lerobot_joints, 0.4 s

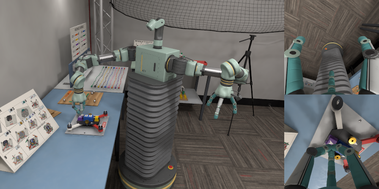R joints 79 37 -90 86 -129 99 68, 547 -218 97, 0 0 -100, -66 75 0, 0, tips 0 -8 146, 6 4 147, -7 3 147. L joints 93 110 -70 114 -138 143 -43, 204 579 304, 0 0 -100, 99 15 0, 142, tips 0 82 147, 71 -41 147, -71 -41 147. Torso joints 410. Base. Camera 1245 873 810, -71 -57 -41, -65 76 6
{"right_j1.pos": 78.8, "right_j2.pos": 36.7, "right_j3.pos": -90.0, "right_j4.pos": 86.1, "right_j5.pos": -129.0, "right_j6.pos": 99.4, "right_j7.pos": 68.0, "right_grip.pos": 0, "right_thumb_x.pos": 0.0, "right_thumb_y.pos": -8.2, "right_thumb_z.pos": 146.4, "right_index_x.pos": 5.9, "right_index_y.pos": 3.5, "right_index_z.pos": 146.8, "right_middle_x.pos": -7.2, "right_middle_y.pos": 3.3, "right_middle_z.pos": 146.5, "left_j1.pos": 92.8, "left_j2.pos": 110.2, "left_j3.pos": -70.5, "left_j4.pos": 113.5, "left_j5.pos": -138.1, "left_j6.pos": 143.1, "left_j7.pos": -42.9, "left_grip.pos": 100, "left_thumb_x.pos": 0.0, "left_thumb_y.pos": 82.0, "left_thumb_z.pos": 146.6, "left_index_x.pos": 71.1, "left_index_y.pos": -41.0, "left_index_z.pos": 146.5, "left_middle_x.pos": -71.1, "left_middle_y.pos": -41.0, "left_middle_z.pos": 146.5, "t1.pos": 409.9, "forward.pos": 0.0, "left.pos": 0.0, "turn_left.pos": 0.0}

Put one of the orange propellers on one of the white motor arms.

{"right_j1.pos": 78.9, "right_j2.pos": 36.7, "right_j3.pos": -90.0, "right_j4.pos": 86.1, "right_j5.pos": -129.0, "right_j6.pos": 99.5, "right_j7.pos": 68.0, "right_grip.pos": 62, "right_thumb_x.pos": 0.0, "right_thumb_y.pos": -61.6, "right_thumb_z.pos": 153.0, "right_index_x.pos": 52.6, "right_index_y.pos": 31.9, "right_index_z.pos": 153.3, "right_middle_x.pos": -53.1, "right_middle_y.pos": 29.5, "right_middle_z.pos": 153.0, "left_j1.pos": 92.9, "left_j2.pos": 110.2, "left_j3.pos": -70.5, "left_j4.pos": 113.6, "left_j5.pos": -138.1, "left_j6.pos": 143.1, "left_j7.pos": -42.9, "left_grip.pos": 100, "left_thumb_x.pos": 0.0, "left_thumb_y.pos": 82.0, "left_thumb_z.pos": 146.6, "left_index_x.pos": 71.1, "left_index_y.pos": -41.1, "left_index_z.pos": 146.5, "left_middle_x.pos": -71.1, "left_middle_y.pos": -41.0, "left_middle_z.pos": 146.5, "t1.pos": 409.9, "forward.pos": 0.0, "left.pos": 0.0, "turn_left.pos": 0.0}
